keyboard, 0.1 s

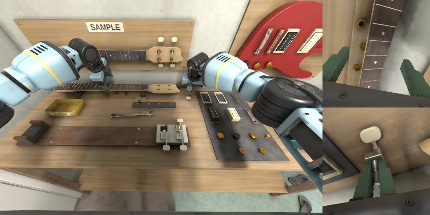R 171 416 543, 7 94 34, -98 0 19, 10. L -284 348 524, 0 91 41, 1 -41 91, 85. Base. Camera 1295, 0 72 69, 100 0 0

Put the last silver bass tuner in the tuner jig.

R> r10 s4 x10
